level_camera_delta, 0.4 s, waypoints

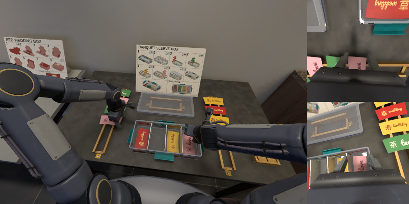R 188 576 319, 0 83 56, 98 12 -18, 66. L -180 628 405, 1 100 0, -21 0 -98, 58. Base. Camera 654, 0 76 65, 100 0 0

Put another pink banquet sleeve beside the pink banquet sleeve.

R503489500500502500500 L511471498502495499494 B500500500
